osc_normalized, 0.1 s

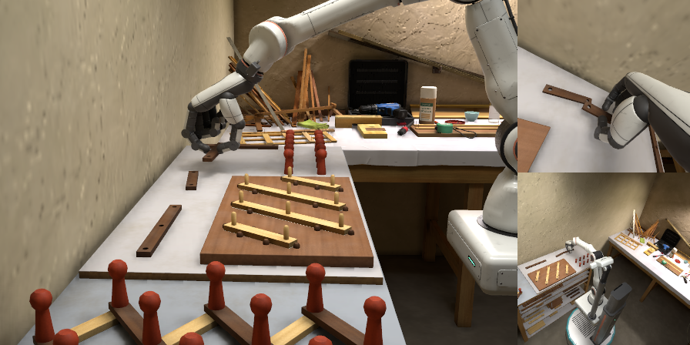R 725 -111 55, 1 0 -100, 98 -18 1, 5, tips 24 46 155, 25 83 157, 9 62 95, -14 59 85, -31 58 77. Base. Camera 543 1243 363, 5 -97 -25, -100 -5 -1

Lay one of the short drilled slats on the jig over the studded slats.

[-0.064, 0.093, 0.030, 0.004, -0.004, -0.105, 1.00, 0.000, 0.000, 0.000, 0.000, 0.000, 0.000, 0.000, 0.000, 0.000, 0.000, 0.000, 0.000, 0.000, 0.000, 0.000, 0.000, 0.000, 0.000]
